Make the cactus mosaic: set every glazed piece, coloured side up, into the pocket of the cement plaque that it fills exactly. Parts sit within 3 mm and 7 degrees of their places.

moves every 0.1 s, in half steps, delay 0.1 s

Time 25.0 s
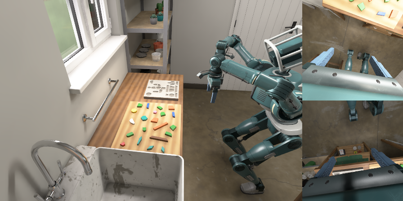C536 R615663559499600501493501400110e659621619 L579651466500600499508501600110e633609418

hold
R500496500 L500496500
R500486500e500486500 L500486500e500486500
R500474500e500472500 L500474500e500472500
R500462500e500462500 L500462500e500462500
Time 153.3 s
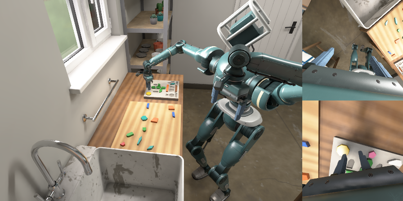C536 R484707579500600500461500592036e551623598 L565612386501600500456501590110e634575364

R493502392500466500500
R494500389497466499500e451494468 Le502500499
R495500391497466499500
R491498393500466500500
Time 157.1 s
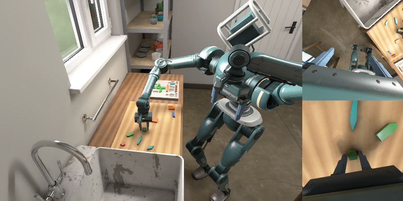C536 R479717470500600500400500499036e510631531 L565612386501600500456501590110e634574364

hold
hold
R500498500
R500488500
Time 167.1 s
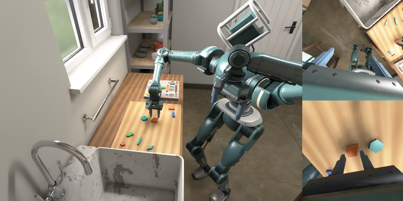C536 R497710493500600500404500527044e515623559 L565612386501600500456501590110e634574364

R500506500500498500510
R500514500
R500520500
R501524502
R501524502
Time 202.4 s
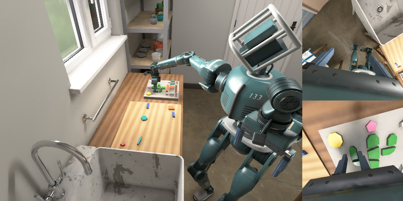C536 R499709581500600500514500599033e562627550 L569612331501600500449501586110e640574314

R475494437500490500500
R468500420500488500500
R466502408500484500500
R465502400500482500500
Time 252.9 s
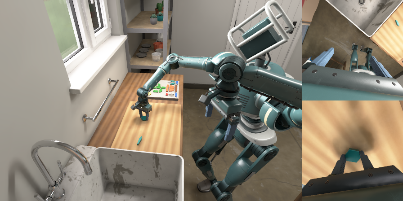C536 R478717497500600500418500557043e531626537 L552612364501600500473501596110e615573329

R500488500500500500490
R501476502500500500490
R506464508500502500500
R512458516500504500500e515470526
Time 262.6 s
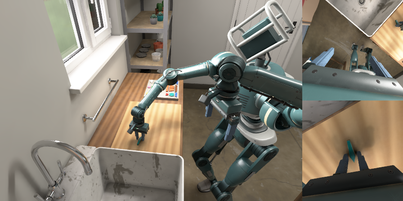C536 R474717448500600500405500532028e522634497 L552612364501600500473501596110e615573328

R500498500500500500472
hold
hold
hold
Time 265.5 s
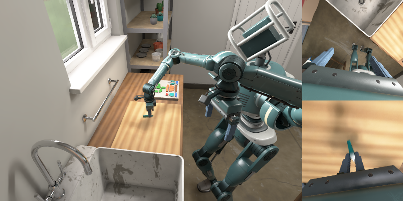C536 R489705492500600500492500600015e534619542 L551612364501600500473500596110e615572328

R517500550500536500500
R517500550500538500500
R517500550500538500500
R517498550500538500500
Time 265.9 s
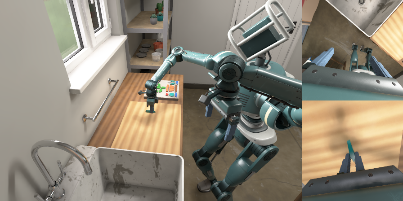C536 R492705502500600500517500598015e540619551 L551612364501600500473500596110e615572328

R518498551502538499500
R520500550502538499500
R519500548500538500500
R517500550500538500500
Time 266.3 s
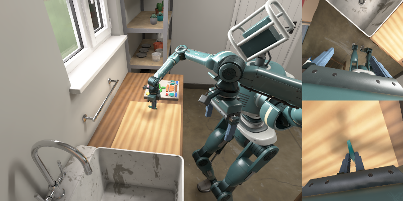C536 R497705514500600500548500588015e548619558 L551612364501600500473501596110e615572328

R517500550500538500500
R517500550500538500500
R517500550502538499500
R518500551502538499500
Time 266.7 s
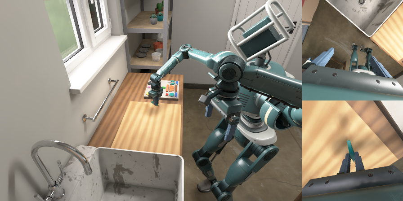C536 R500705525500600500571500570015e556619564 L551612364501600500473501596110e615572328

R518500551501538502500
R518500551501538502500
R517500550500536500500
R517500550500538500500
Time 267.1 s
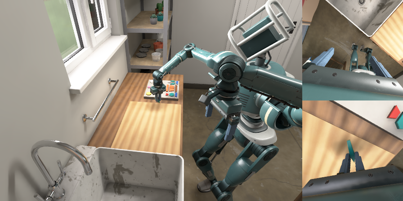C536 R504705536500600500588500547015e564620569 L552612364501600500473501596110e615572328

R517500550500538500500
R518500551502538499500e536510515
R517500550502538499500
R517498550500538500500
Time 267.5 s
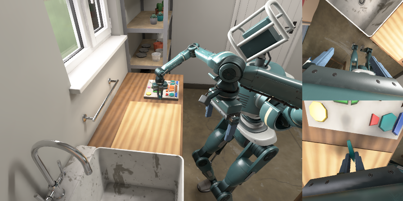C536 R508705547500600500598500520015e572621572 L552613364501600500473501596110e615573328

R517498550500538500500
R518502551500538500500e532506509
R517502550500536500500e532508506
R518500551500538500500e531508504
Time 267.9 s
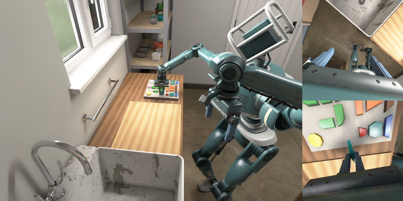C536 R512705558500600500600500491015e579622574 L552613364501600500473501596110e615573329

R517498550500538500500e531506504
R517500550503538500500
R517500550503538500500
R517500550500538500500
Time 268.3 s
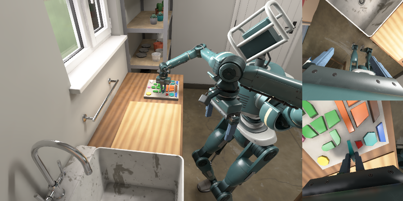C536 R516705569500600500593500463015e585623576 L552612364501600500473501596110e615573329

R518500551500538500500
R517500550500536500500
R517500550500536500500
R517500550500538500500
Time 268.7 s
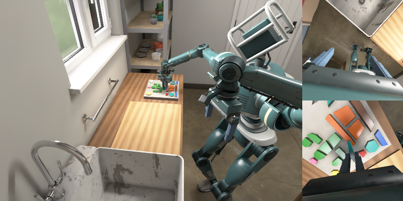C536 R520705580500600500579500438015e590624576 L552612364501600500473501596110e615573329

R517500550502538499500
R517498550502538499500
R517498550501538502500e513508500
R518500551501538502500e513510500
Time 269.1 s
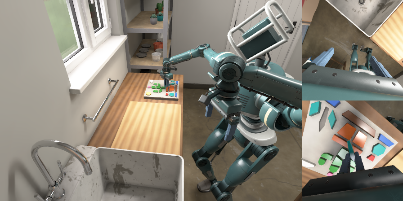C536 R523705590500600500557500418015e592623577 L551612364501600500473501596110e615573329

R518500551500538500500
R518500551500538500500
R517500550500538500500
R519500548502538499500
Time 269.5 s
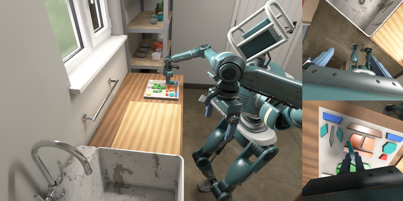C536 R527705602500600500532500405015e594625577 L551612364501600500473501596110e615573328

R516500548502538499500
R516500548501536502500
R516500545501534502500
R514500539500530500500
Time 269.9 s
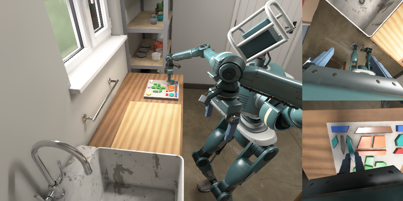C536 R531705612500600500504500400015e593624577 L551612364501600500473501596110e615573328

R510500533500524500500
R507504522500516500500
R506508515500510500500e496510498
R503506510502506499500e496506498
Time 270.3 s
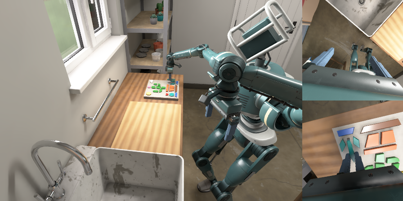C536 R533706618500600500488500401015e590624576 L551612364501600500473501596110e615573328

R501502504
hold
hold
hold
R500504500498502501500
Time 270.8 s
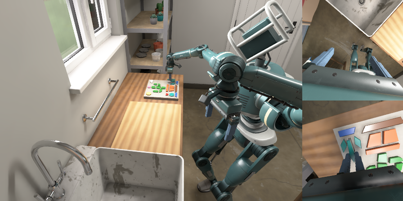C536 R533706619500600501486501401015e589625576 L552612364501600500473501596110e615573329

R500508500
R500508500500500500500
R500506500
hold
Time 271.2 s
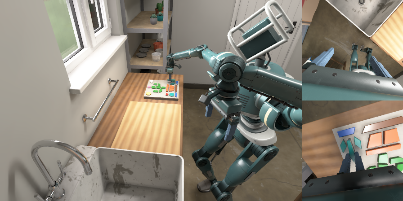C536 R533708619500600500485500401015e589625576 L551612364501600500473501596110e615573329

Re496494501
R501500502
hold
hold
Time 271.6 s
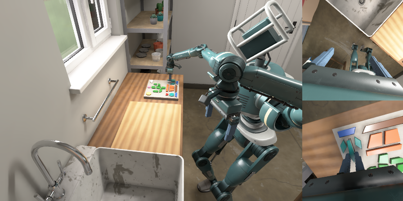C536 R533708619500600500485500401015e588624576 L551612364501600500473501596110e615573329

R500506500
R498512501
R497516502e480492497
R497518500e478490497
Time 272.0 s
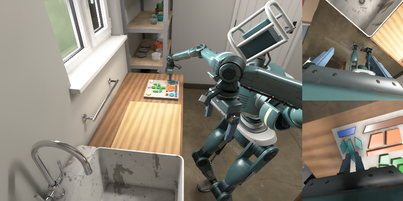C536 R533710620500600500485500401015e587624576 L552612364501600500473501596110e615573329

R500516500
R500512500
R500510500
R500508500
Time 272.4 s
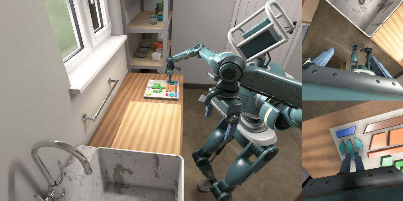C536 R533713620500600500485500401015e583623575 L552612364501600500473501596110e615573329

R500508503
R501508502
hold
R500502500e494494502
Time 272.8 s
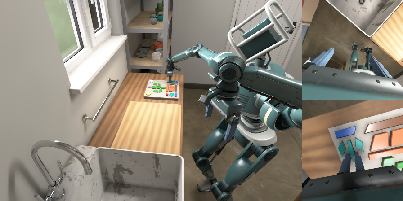C536 R533715620500600500485500401014e581623575 L551612364501600500473501596110e615573328

R500502500
hold
hold
hold
R500500500500500500513
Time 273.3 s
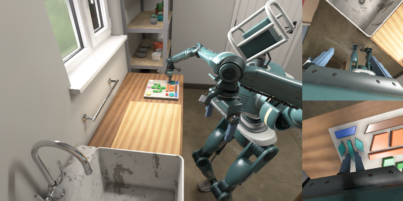C536 R533715620500600500485500401014e580622575 L552612364501600500473501596110e615573328

hold
hold
hold
R500492500
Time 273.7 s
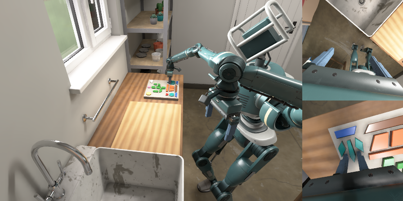C536 R533715620500600500485500401027e581622575 L552612364501600500473501596110e615573328

R500474500
R503450500e533486508 Le500502500
R507428502e547482510
R514416505
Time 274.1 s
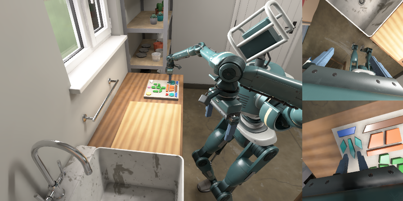C536 R534707620500600500485500401027e585621576 L551612364501600500473501596110e615573328

R519412508
R526420511
R530432510
R530444510
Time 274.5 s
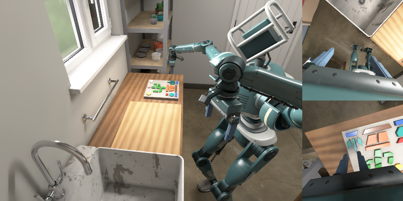C536 R538689622500600500485500401027e596617577 L552612364501600500473501596110e615573329

R524456509e527498500
R518472507
R510484503
R504492502
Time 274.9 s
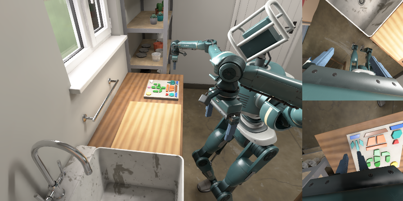C536 R543681624500600500485500401027e602616577 L552612364501600500473501596110e615573328

hold
hold
hold
hold
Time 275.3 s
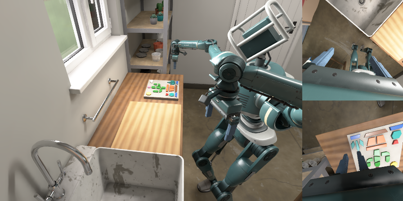C536 R543680624500600500485500401027e602616577 L552612364501600500473501596110e615573328

hold
hold
hold
hold
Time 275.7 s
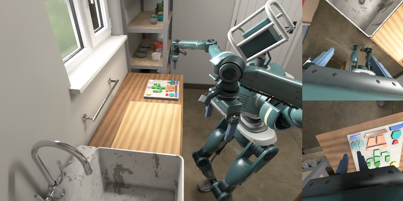C536 R543680624500600500485500401027e602616577 L552612364501600500473501596110e615573328

hold
hold
hold
hold
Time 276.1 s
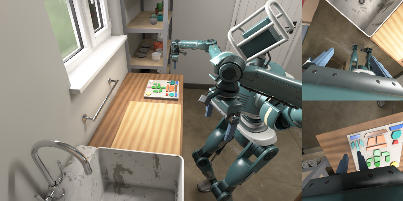C536 R543680624500600500485500401027e602616577 L552612364501600500473501596110e615573328

done
